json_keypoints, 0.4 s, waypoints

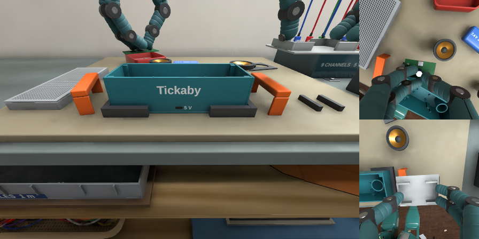R 399 -168 113, 0 0 -100, 0 -100 0, 54, tips 0 -35 145, 12 36 146, -12 36 147. L 463 64 92, 1 -1 -100, 53 -85 1, 1, tips 0 12 145, 12 -10 147, -12 -1 145. Base. Head 0 33. Camera 191 0 116, 83 0 -55, 0 -100 0
{"right": {"points": [398.2, -168.1, 232.6, 398.5, -130.6, 112.8, 398.6, -204.6, 112.5], "thumb": [0.0, -35.5, 145.5], "index": [11.5, 35.6, 146.2], "middle": [-11.5, 35.6, 146.7]}, "left": {"points": [462.7, 65.4, 212.1, 468.8, 55.8, 92.2, 457.9, 73.2, 92.0], "thumb": [0.0, 11.8, 145.0], "index": [11.5, -10.3, 147.0], "middle": [-11.5, -1.4, 144.6]}, "base": [0.0, 0.0, 0.000], "head": [0.001, 0.584]}

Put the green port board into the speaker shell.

{"right": {"points": [398.5, -168.0, 232.3, 398.7, -137.9, 112.4, 398.7, -197.2, 112.2], "thumb": [0.0, -19.0, 141.8], "index": [11.5, 25.9, 144.5], "middle": [-11.5, 22.3, 144.5]}, "left": {"points": [447.6, 51.3, 218.3, 457.7, 46.9, 98.4, 439.3, 54.8, 98.2], "thumb": [0.0, 1.4, 140.9], "index": [11.5, 0.7, 141.9], "middle": [-11.5, 1.8, 143.4]}, "base": [0.1, 0.0, 0.000]}
